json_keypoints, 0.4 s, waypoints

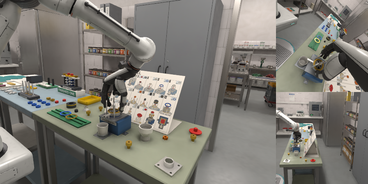R 522 -146 122, 0 1 -100, 1 100 1, 67, tips 21 22 177, 34 110 178, 9 111 178, -14 57 93, -30 56 85. Base. Camera 3 -631 371, 80 55 -25, 57 -82 5
{"arm": {"points": [522.1, -147.1, 242.4, 521.2, -189.2, 121.9, 522.5, -102.3, 122.9], "thumb": [21.3, 22.4, 176.8], "index": [33.7, 110.4, 178.1], "middle": [9.2, 110.8, 178.0], "ring": [-13.8, 57.2, 93.3], "little": [-30.4, 55.8, 84.6]}, "base": [0.0, 0.0, 0.000]}

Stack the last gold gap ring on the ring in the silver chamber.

{"arm": {"points": [516.8, -131.7, 329.7, 498.6, -169.7, 209.1, 536.5, -90.9, 210.3], "thumb": [21.4, 22.0, 176.8], "index": [33.6, 110.7, 178.1], "middle": [9.2, 111.0, 177.9], "little": [-30.2, 55.8, 84.9]}, "base": [0.0, -0.1, 0.000]}
